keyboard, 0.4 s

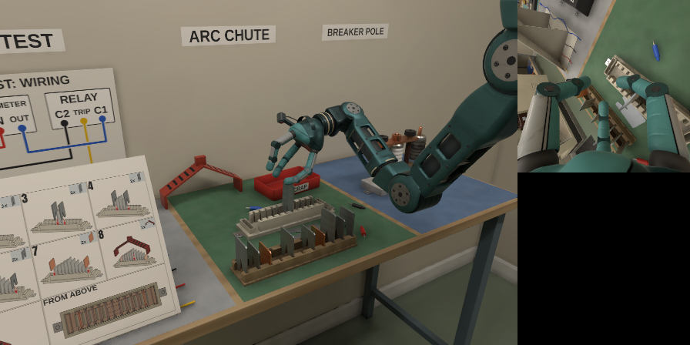R 48 354 869, -62 71 -34, 62 71 34, 46, tips 0 -31 153, 27 15 152, -27 16 152. Base. Camera 1361, 0 38 93, 100 1 0

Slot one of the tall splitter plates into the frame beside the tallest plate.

> d25 r3 s29 z26 thumb 0 -13 0 index 11 7 0 middle -11 6 0
